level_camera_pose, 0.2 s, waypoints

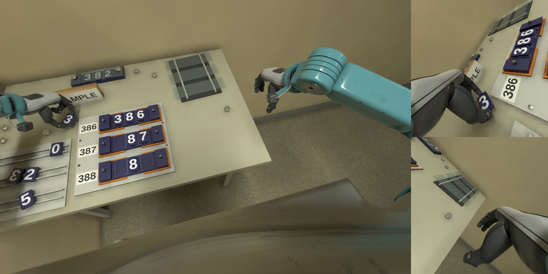R 181 458 381, 0 100 0, -26 0 97, 66, tips 15 6 125, 21 87 125, 4 87 125. L -460 520 352, 1 100 2, -26 2 -96, 25, tips 15 -18 124, 15 -73 125, 7 -44 71. Base. Camera 556, 0 88 47, 100 0 0
R545614345500600500474500597066t500500500i500500500m500500500 L385630338501600502474502404025t500500500i500500500m500500500 B500500500

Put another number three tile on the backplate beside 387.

Ri500501500 L394627334500600502483502401011t501496499i501504499m500500501
